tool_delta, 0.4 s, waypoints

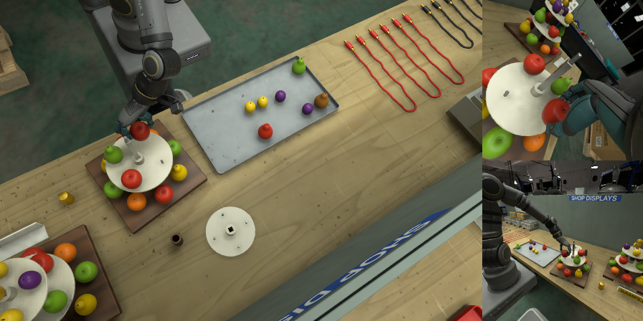R -220 744 385, 0 100 0, -87 0 -50, 43, tips 11 9 104, 18 65 106, 3 64 105. Base. Camera 909, 6 92 38, 100 -6 0

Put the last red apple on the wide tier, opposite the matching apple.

R500500504500503500486t500513498i500491499m500495499
